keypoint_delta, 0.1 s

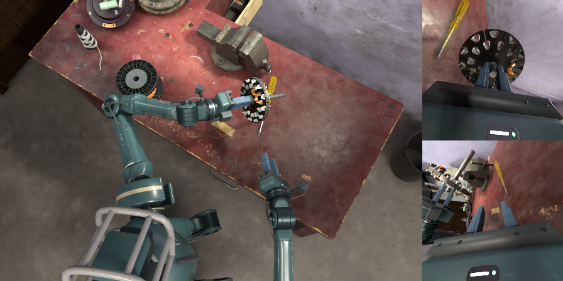R 77 1125 287, -13 35 93, 56 80 -22, 36. L 14 1032 458, 85 40 34, 39 -92 10, 17. Camera 1256, -9 95 30, 100 10 0

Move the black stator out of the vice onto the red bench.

R515502490490475501459490503 L498495478489539483498508486
